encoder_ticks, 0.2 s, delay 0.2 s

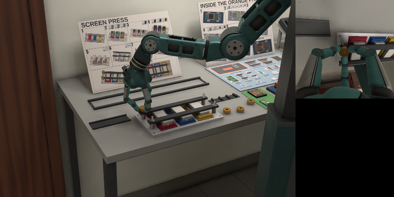R joints -82 29 66 4 -66 171, 148 482 922, 0 -18 -98, 0 -98 18, 24, tips 0 -21 152, 17 10 151, -17 10 152. Torso joints 822. Base. Camera -1077 470 1596, 89 0 -46, 0 -100 1
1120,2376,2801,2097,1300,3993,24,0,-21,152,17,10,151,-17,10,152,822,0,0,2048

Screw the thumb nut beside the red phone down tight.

1124,2368,2815,2139,1299,3916,25,0,-22,152,18,10,151,-18,10,152,822,0,0,2048
